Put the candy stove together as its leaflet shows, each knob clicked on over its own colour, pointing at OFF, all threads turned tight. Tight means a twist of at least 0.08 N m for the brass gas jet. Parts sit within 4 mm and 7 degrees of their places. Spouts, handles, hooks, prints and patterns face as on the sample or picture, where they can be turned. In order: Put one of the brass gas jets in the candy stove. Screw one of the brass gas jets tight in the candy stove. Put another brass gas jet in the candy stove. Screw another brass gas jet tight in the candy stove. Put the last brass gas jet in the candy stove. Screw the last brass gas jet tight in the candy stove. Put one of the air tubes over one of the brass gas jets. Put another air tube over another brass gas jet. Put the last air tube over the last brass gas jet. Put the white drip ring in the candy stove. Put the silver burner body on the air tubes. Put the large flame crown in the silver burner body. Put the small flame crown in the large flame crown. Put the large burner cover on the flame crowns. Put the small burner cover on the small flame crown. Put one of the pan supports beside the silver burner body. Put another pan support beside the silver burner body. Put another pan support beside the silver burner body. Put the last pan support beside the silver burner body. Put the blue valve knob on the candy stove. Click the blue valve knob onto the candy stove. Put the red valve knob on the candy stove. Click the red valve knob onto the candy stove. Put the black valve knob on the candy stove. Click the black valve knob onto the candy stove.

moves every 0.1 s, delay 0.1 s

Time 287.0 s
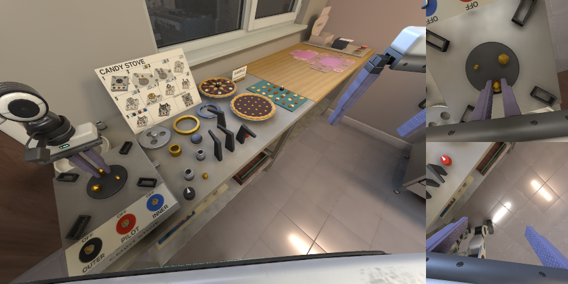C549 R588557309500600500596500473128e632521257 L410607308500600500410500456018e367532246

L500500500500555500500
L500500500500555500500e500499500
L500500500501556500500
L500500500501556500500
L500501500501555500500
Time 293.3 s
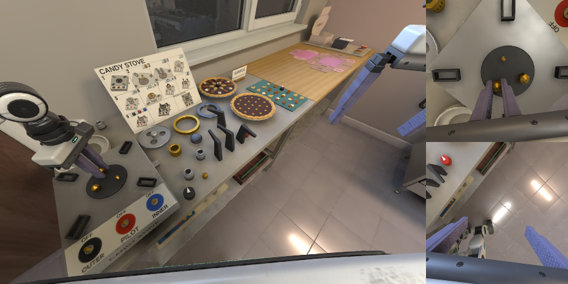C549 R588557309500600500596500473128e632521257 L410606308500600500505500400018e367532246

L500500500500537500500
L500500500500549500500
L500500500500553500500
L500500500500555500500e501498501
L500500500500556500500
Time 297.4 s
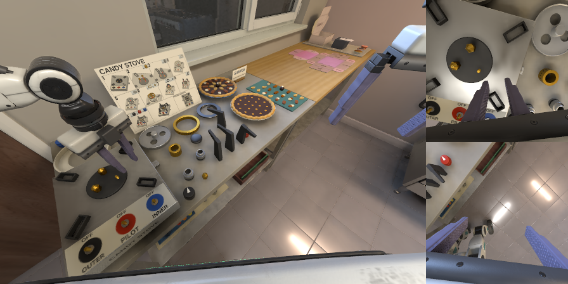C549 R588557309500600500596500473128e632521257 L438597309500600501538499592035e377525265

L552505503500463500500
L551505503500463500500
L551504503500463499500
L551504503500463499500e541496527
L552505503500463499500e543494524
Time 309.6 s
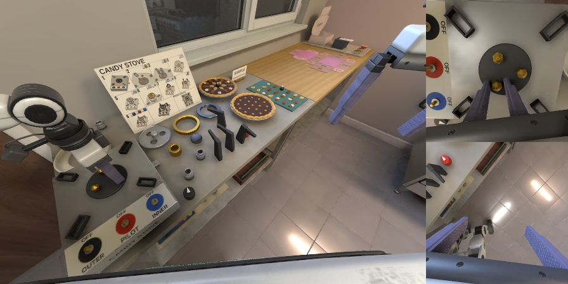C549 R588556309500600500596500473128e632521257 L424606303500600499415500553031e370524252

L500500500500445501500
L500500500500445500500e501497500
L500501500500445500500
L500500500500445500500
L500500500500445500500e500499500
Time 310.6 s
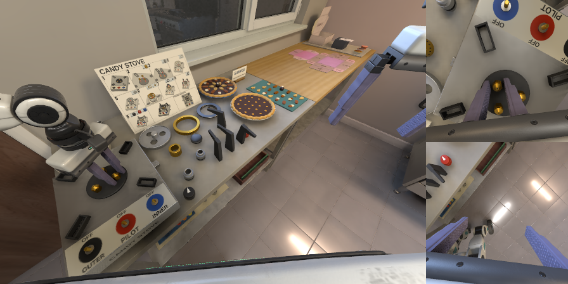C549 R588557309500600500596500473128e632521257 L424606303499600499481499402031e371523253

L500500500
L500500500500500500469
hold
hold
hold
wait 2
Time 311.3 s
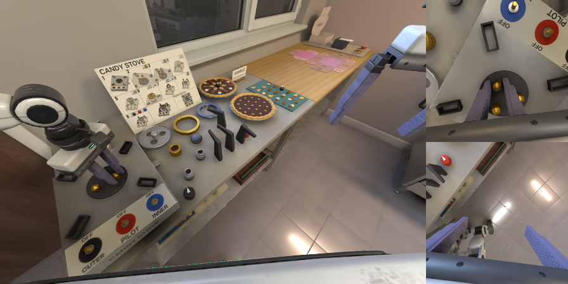C549 R588557309500600500596500473128e632521257 L424606303500600499485499401018e371523253

L500500500500501500500
L500500500500516500500
L500500500500534499500
L500500500500547499500e500499499
L500500500500553499500
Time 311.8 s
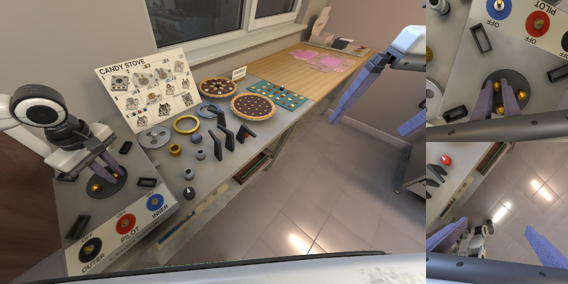C549 R588557309500600500596500473128e632521257 L424606303500600499461499408018e371523253

L500500500500554499500
L500500500500555499500
L500500500500555499500e500501500
L500500500500555499500
L500500500500555500500
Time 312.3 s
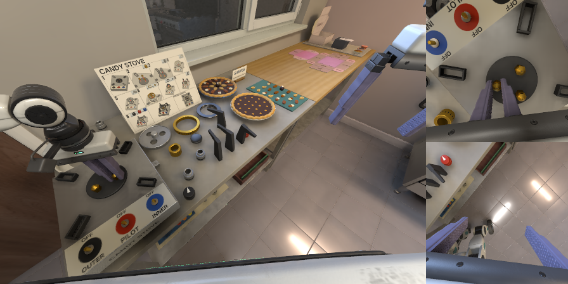C549 R588557309500600500596500473128e632521257 L424606303500600500401500485018e370524252

L500500500499555500500e501501502
L500500500499555499500
L500500500500555499500e500499499
L500500500500555500500
L500500500500556500500
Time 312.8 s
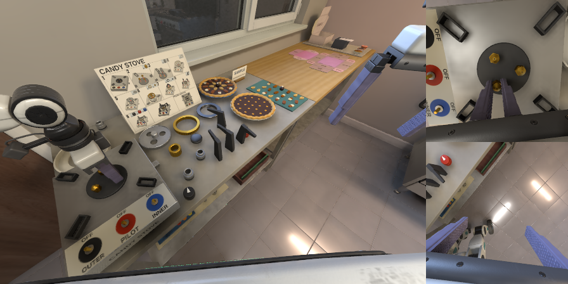C549 R588557309500600500596500473128e632521257 L424606303500600500437500578018e370524252

L500500500500556499500
L500500500499555500500e500499501
L500500500499555500500
L500500500499555499500
L500500500499555499500e501500501
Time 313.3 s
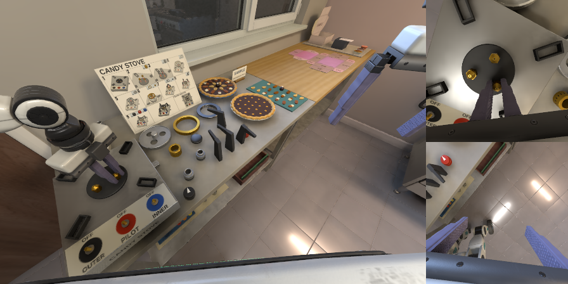C549 R588557309500600500596500473128e632521257 L424606303499600500536500593018e370525253

L500500500499555499500
L500500500499555499500
L500500500499555499500e500499500
L500500501499555499500
L500500501500555500500
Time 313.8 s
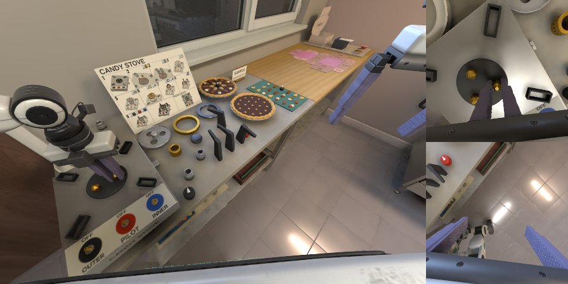C549 R588557309500600500596500473128e632521257 L424606303500600500599500516018e370525252

L500500501500551500500
L500500500500544499500e500498499
L500500500500528499500
L500500501500511500500
hold
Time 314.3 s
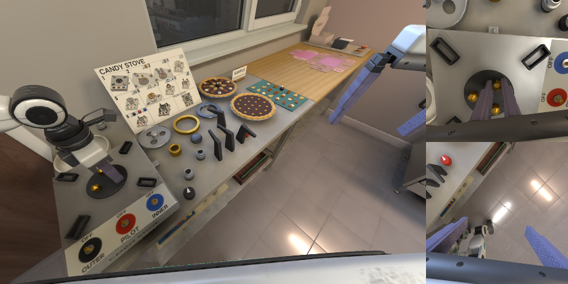C549 R588557309500600500596500473128e632521257 L423606303500600500578500438018e370525252

hold
L500500500500500500513
hold
hold
hold
L500500500500498500500
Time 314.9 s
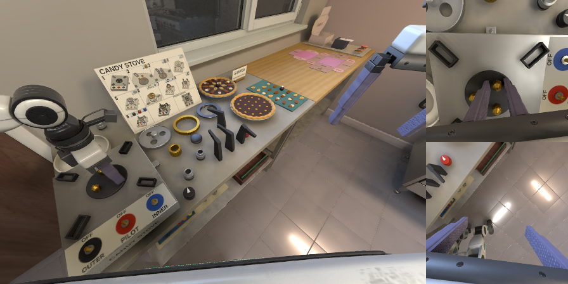C549 R588557309500600500596500473128e632521257 L424606303500600500577500436031e370525252

L500500500500484500500
L500500500500466500500
L500500500500454500500
L500500500500448500500
L500500500500446500500e501498501
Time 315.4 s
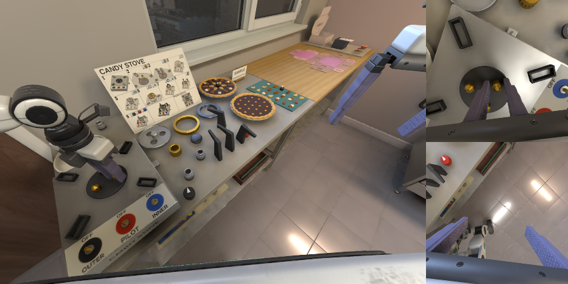C549 R588557309500600500596500473128e632521257 L424606303500600500599500485031e370526252

L500500500500445501500
L500500500500445501500
L500500500500445500500e501497500
L500500500500445500500
L500500500500445500500
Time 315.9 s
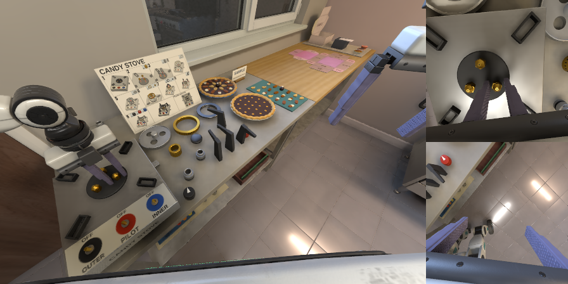C549 R588557309500600500596500473128e632521257 L424606303500600499563500578031e370525252

L500500500500445501500
L500500500500445501500e501496501
L500500500500445500500
L500500500500445500500
L500500500500445500500
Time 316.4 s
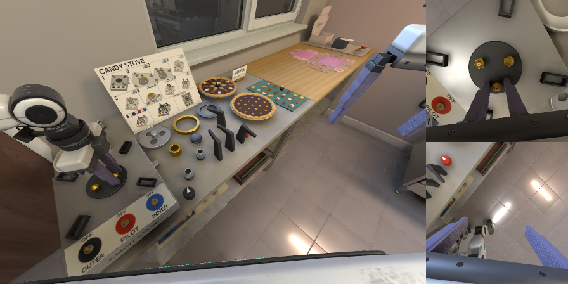C549 R588556309500600500596500473128e632521257 L424606303500600500465500594031e370524252

L500500500500444501500e501499502
L500500500500444501500
L500500500500445500500e501496500
L500500500500445500500
L500500500500445500500
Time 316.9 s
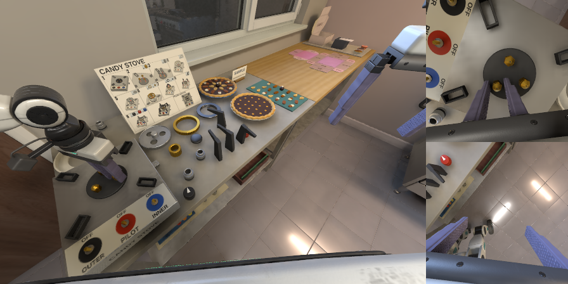C549 R588557309500600500596500473128e632521257 L424606303500600499401500516031e371524252

L500500500500445500500
L500500500500445500500e501499501
L500500500500445501500
L500500500500445501500
L500500500500450500500e500497499
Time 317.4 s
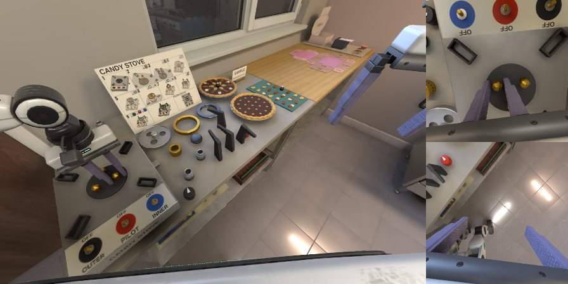C549 R588557309500600500596500473128e632521257 L424606303499600499436499423031e371524253

L500500500500457500500
L500500500500473500500
L500500500500490500500
hold
L500500500500500500469
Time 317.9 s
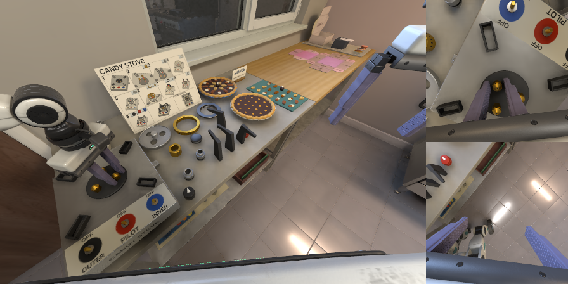C549 R588557309500600500596500473128e632521257 L424606303500600499484499401031e371523253

hold
hold
hold
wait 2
L500500500500501500500
L500500500500515500500
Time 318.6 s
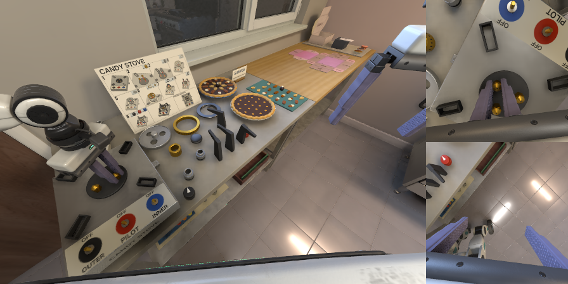C549 R588557309500600500596500473128e632521257 L424606303500600499483499401018e371523253

L500500500500534500500
L500500500500546499500e500501500
L500500500500552499500
L500500500500555499500
L500500500500555499500e500499499
